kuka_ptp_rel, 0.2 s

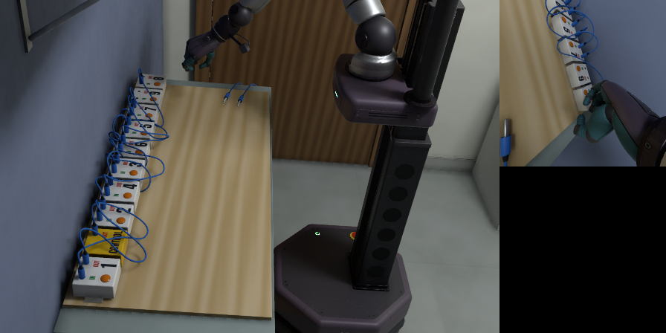R joints 56 52 41 105 15 -3 -93, 579 -162 112, 22 -28 -93, 83 55 3, 11, tips 17 29 106, 17 66 108, 6 43 74, -10 40 66, -22 39 59. Torso joints 795. Base. Camera 455 1613 1111, -4 -79 -61, -100 -1 7

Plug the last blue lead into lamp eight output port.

PTP_REL {A1 0.63, A2 -1.72, A3 -2.11, A4 1.85, A5 5.16, A6 0.98, A7 5.63}
